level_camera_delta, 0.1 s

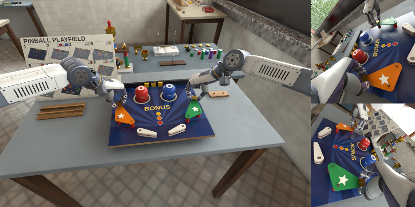R 171 446 502, 0 100 0, -90 0 43, 16, tips 12 30 124, 24 60 125, 6 61 125, -10 43 56, -22 42 51. L -156 443 462, 0 100 0, -70 0 -72, 15, tips 20 -31 124, 23 -62 126, 6 -61 125, -10 -43 56, -22 -42 50. Base. Head -7 44. Camera 1335, 0 69 72, 100 0 0

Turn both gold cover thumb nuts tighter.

R500500499500513500485t512528489i497486495m500486493r500499500l500500500 L502500497500513500485t493472488i499517493m500510495r500500500l501501500 B500500500 E499500
